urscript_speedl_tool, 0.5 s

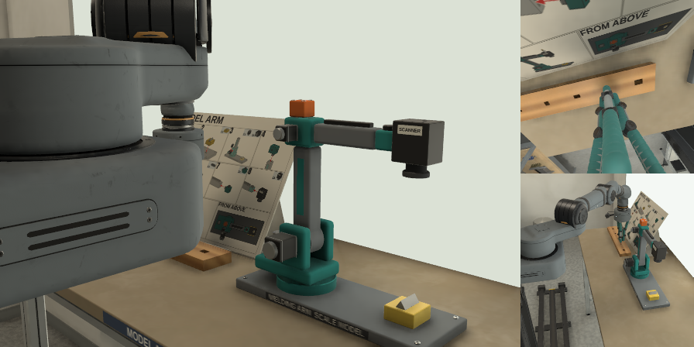R -164 317 1100, -1 100 0, 96 0 -27, 12. Base. Camera 373, 0 19 98, 100 1 0

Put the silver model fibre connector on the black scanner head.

speedl(in_tool([-0.104, 0.056, -0.174, -0.01, 0.00, 0.07]), a=5)
rq_move(237)
set_base([0.000, 0.000, 0.000])
